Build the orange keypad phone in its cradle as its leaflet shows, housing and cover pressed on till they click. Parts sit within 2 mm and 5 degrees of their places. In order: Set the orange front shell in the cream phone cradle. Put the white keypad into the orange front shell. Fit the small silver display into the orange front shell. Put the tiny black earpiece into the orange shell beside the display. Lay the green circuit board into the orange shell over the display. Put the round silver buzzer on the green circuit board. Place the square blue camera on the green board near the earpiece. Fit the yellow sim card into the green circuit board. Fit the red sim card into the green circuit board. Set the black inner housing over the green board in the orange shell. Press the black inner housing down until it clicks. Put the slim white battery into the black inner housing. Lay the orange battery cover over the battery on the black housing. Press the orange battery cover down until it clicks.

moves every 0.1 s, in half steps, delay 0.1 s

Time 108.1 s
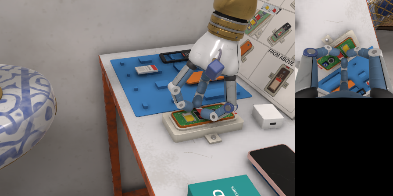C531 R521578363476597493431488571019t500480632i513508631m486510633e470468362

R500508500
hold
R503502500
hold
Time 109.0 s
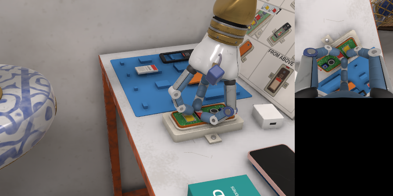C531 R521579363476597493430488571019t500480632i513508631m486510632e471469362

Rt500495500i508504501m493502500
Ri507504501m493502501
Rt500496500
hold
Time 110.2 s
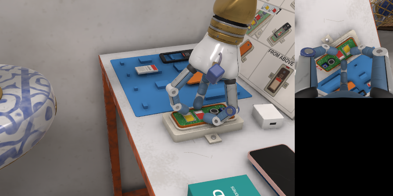C531 R521579363476597493430488571034t500475633i521512633m478513633e471469362

R504480502505498482500t500501500m500500499
R503478500505498479500t500501499m501499499
R504484502506500480500
R504488502508500479500
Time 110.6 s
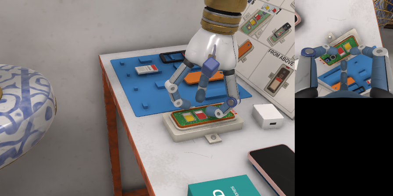C531 R522575363488599496429494570034t500475633i521512633m478513632e466464361

R501492501506498480500
R501496501503498486500
hold
R500500500
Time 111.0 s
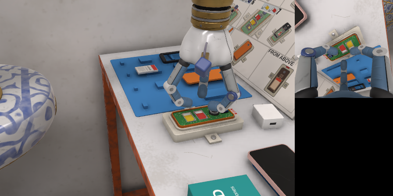C531 R523574364500600500428500569033t500475633i521512633m478512632e460459360

hold
R500498500t500497500i503501500m498502500
R500494506500504500500t500492501i507504501m493504502e497498511
R500490511500508500500t500489506i512507508m488507509
R499490520499508499500t500485513i514509514m488507512
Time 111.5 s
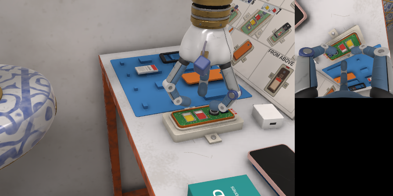C531 R523573365500600500429500571043t500470633i526515634m474515634e460459361

R501490527499508499500t500484511i515509511m484509511
R500492533499508499500t500483507i515509506m484509506
R500494538499506499500t500484502i515509502m484509503
R500494541499506499500t500483500i516509500m484509500
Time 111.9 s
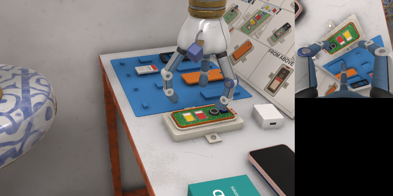C531 R523571371502600499434502575086t500450647i544526647m455526646e458458364

R500494544499508499500t500480500i516509500m484509500
R501496545499508499500t500480500i516509500m484509500
R501498545499508499500t500486500i512507500m488507500
R500498544499508499500t500492499
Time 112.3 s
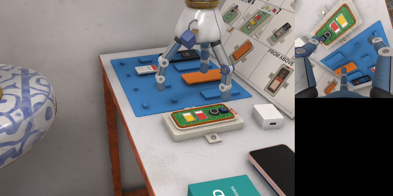C531 R523570379502600498437503578128t500428647i562536647m438536647e458458369

R500496544499508499500
R500498544500506500500t500499500
R499498545500506500500
R501498545499508499500
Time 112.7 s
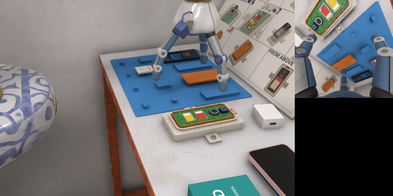C531 R523570391503600497443504582142t500420646i569540647m431540647e458459373

R501498545499508499500
R500500544499508499500
R500500544499508499500
R500500544499508499500
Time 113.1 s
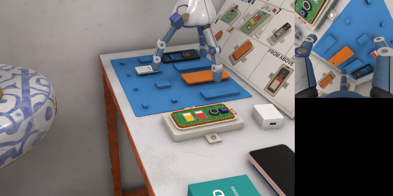C531 R523569399504600495447506585142t500421647i569540647m431540647e458460379

R501500545500506497500
R501502545500506497500
R501502545499508499500
R500502544499508499500
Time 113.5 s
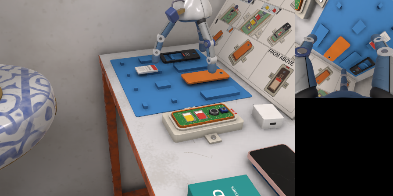C531 R523570411505600494453508588142t500421647i569540647m431540647e459462384

R499502545499508499500
R500502544499508499500
R502502542499506499500
R502504540500506500500
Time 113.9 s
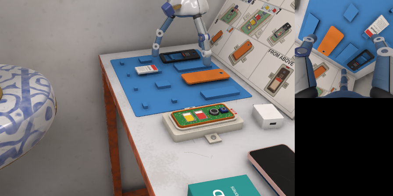C531 R523570420505600492458509590142t500421647i569540647m431540647e460465390

R500504538500508500500
R499504534499508499500
R501504530499508499500
R501506524499508499500
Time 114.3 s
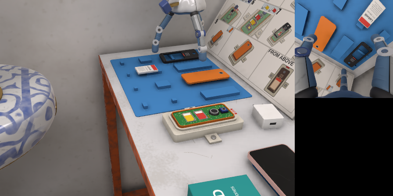C531 R523571429505599491464510593142t500421647i569540647m431540647e461468395

R501506521499508499500
R501504518499506499500
R500506514499506499500
R501506510499508499500
